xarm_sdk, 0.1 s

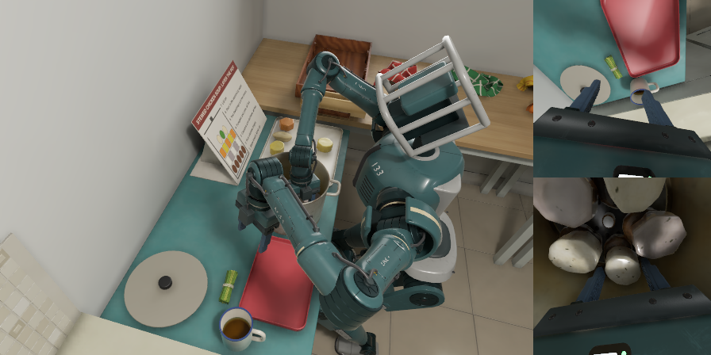R 307 55 75, -11 15 -98, -79 -61 0, 64. L 396 300 236, 10 15 -98, -81 58 1, 74. Base. Camera 252 782 985, 16 -67 -73, -97 -26 3
right.set_servo_cartesian([306.7, 55.1, 74.8, -180.0, 10.6, -52.6])
right.set_gripper_position(498)
left.set_servo_cartesian([396.1, 299.7, 236.4, 179.6, 10.1, -125.6])
left.set_gripper_position(571)
base.move(0.0, 0.0, 0.0)

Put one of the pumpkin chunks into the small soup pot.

right.set_servo_cartesian([306.6, 55.1, 80.4, -179.8, 10.6, -52.5])
left.set_servo_cartesian([396.1, 299.7, 236.4, 179.7, 10.1, -125.6])
base.move(-0.2, -0.1, 0.0)
